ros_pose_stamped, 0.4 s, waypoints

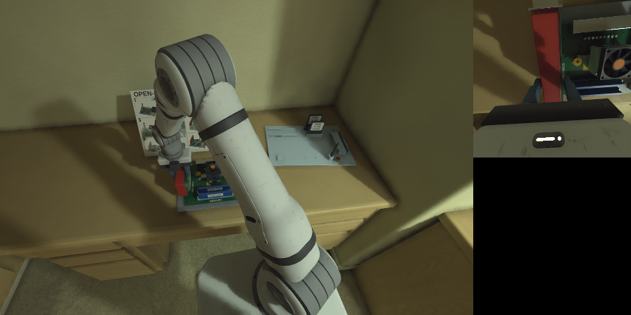R 506 261 103, 0 0 -100, -6 -100 0, 44. Camera -1 136 778, 63 -12 -77, -19 -98 0
pose: {position: {x: 0.5061, y: 0.2610, z: 0.1031}, orientation: {x: -1.000, y: 0.028, z: -0.002, w: 0.001}}
gripper: {position: 0.0444}

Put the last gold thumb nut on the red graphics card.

pose: {position: {x: 0.5059, y: 0.2611, z: 0.1130}, orientation: {x: -1.000, y: 0.025, z: -0.001, w: 0.001}}
gripper: {position: 0.0516}
